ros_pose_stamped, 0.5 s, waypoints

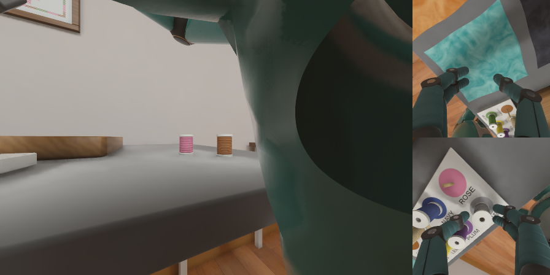R 339 55 53, -1 0 -100, -87 -49 1, 42, tips 0 -30 146, 12 29 146, -12 29 146. L 549 456 121, 1 -1 -100, 63 -78 1, 43, tips 0 31 145, 12 -30 146, -12 -30 147. Base. Head -43 0. Camera 150 -61 38, 74 -68 0, -68 -74 0
right_pose: {position: {x: 0.3392, y: 0.0553, z: 0.0525}, orientation: {x: 0.864, y: -0.504, z: -0.001, w: 0.003}}
right_gripper: {position: 0.0416}
right_thumb: {thumb_x: 0.0000, thumb_y: -0.0302, thumb_z: 0.1455}
right_index: {index_x: 0.0115, index_y: 0.0285, index_z: 0.1464}
right_middle: {middle_x: -0.0115, middle_y: 0.0286, middle_z: 0.1464}
left_pose: {position: {x: 0.5488, y: 0.4563, z: 0.1213}, orientation: {x: 0.942, y: 0.335, z: 0.002, w: 0.004}}
left_gripper: {position: 0.0434}
left_thumb: {thumb_x: 0.0000, thumb_y: 0.0306, thumb_z: 0.1453}
left_index: {index_x: 0.0115, index_y: -0.0299, index_z: 0.1465}
left_middle: {middle_x: -0.0115, middle_y: -0.0298, middle_z: 0.1467}
base: {forward: 0.0000, left: 0.0000, turn_left: 0.000}
head: {pan: -0.743, tilt: -0.001}

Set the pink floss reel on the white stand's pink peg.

right_pose: {position: {x: 0.3393, y: 0.0544, z: 0.0824}, orientation: {x: 0.864, y: -0.504, z: -0.001, w: 0.003}}
right_gripper: {position: 0.0517}
right_thumb: {thumb_x: 0.0000, thumb_y: -0.0352, thumb_z: 0.1455}
right_index: {index_x: 0.0115, index_y: 0.0336, index_z: 0.1464}
right_middle: {middle_x: -0.0115, middle_y: 0.0337, middle_z: 0.1464}
left_gripper: {position: 0.0437}
left_thumb: {thumb_x: 0.0000, thumb_y: 0.0305, thumb_z: 0.1453}
left_index: {index_x: 0.0115, index_y: -0.0300, index_z: 0.1464}
left_middle: {middle_x: -0.0115, middle_y: -0.0299, middle_z: 0.1466}
